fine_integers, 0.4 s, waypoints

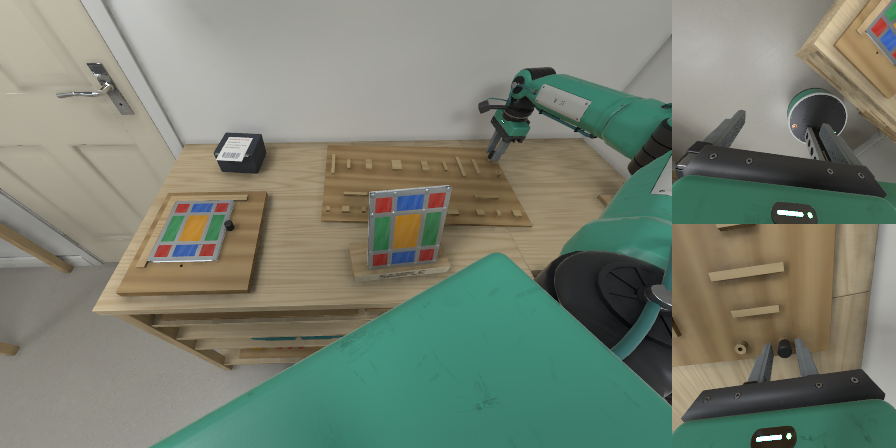R 484 -795 44, 0 -1 -100, 89 -45 0, 32. L 384 400 274, 0 0 -100, 0 -100 0, 110. Base. Head -28 52. Camera 120 -36 544, 54 -29 -79, -47 -88 0
48423,-79484,4357,26722,16458,-109,3247,38372,40017,27439,31414,-3,-38,11000,0,0,0,-4892,9035

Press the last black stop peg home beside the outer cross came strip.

48446,-79540,4326,26656,16577,-99,47,38375,40009,27442,31406,-3,-21,11000,-1,1,0,-4885,9035
